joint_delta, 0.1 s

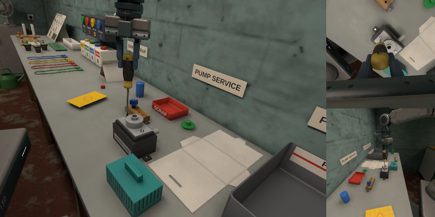R joints -8 9 -2 91 0 80 -60, 505 44 260, 0 0 -100, 91 -41 0, 31. Torso joints 408. Base. Camera 403 -480 400, 35 82 -46, 93 -35 10

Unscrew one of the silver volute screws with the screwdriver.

R524499528504494495210491 B500500500
